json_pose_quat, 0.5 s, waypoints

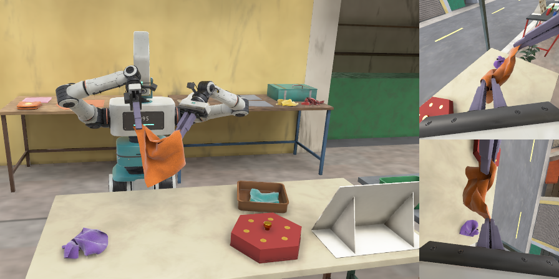R 542 -44 1193, 71 5 -71, 71 -3 70, 2. L 547 114 1158, 54 -55 -64, -71 -70 0, 15. Base. Camera 2008 -117 1606, -93 23 -30, 23 97 4
{"right": {"position": [0.542, -0.044, 1.193], "rotation": [0.249, 0.658, 0.648, 0.291], "gripper": 0.002}, "left": {"position": [0.547, 0.114, 1.158], "rotation": [0.164, 0.836, -0.350, 0.390], "gripper": 0.015}, "base": [0.000, 0.000, 0.000]}

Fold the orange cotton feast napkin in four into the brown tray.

{"right": {"gripper": 0.000}, "left": {"position": [0.547, 0.114, 1.157]}}
